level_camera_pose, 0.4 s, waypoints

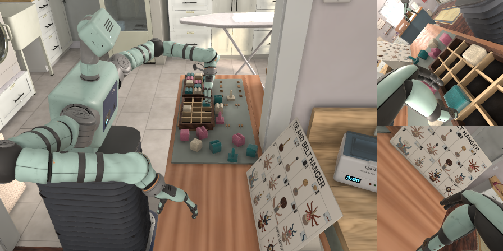R -53 704 589, 0 100 0, 100 0 -8, 81, tips 13 -10 103, 18 89 104, 3 90 105. L 74 770 1347, 0 100 0, 4 0 100, 49, tips 12 -9 105, 18 -70 105, 4 -71 105. Base. Camera 849, -1 57 82, 100 3 0
R487676397500600500600500492081t500500500i500500500m500500500 L518692587500600500504500600049t500500500i500500500m500500500 B500500500

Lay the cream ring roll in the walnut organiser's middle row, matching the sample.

L531693582500600500507500600050
